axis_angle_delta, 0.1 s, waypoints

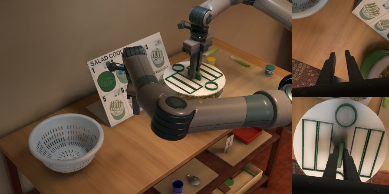R 542 54 232, 0 0 -100, -17 -99 0, 14. L 594 376 216, 10 -18 -98, 50 -84 21, 26. Base. Camera -174 1349 1172, 48 -65 -59, -79 -61 2

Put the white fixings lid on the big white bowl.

right position: 0.1 -0.1 -1.9; rotation: -0.22 0.62 -0.75 0.7; gripper: 0.0
left position: 0.0 0.0 0.0
base: 0.0 0.0 0.0
